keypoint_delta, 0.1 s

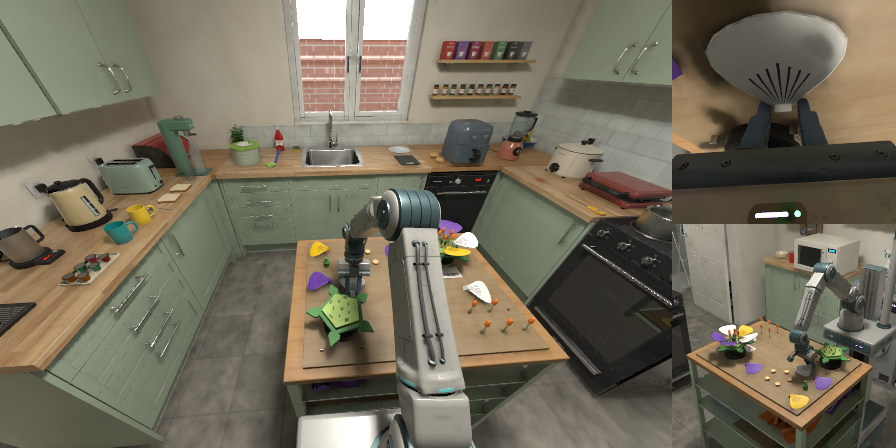R 62 675 508, -1 90 -43, 100 0 -2, 28. Base. Camera 707, 0 59 81, 100 0 0

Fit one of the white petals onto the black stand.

R500500500504500500495500501 B500500500
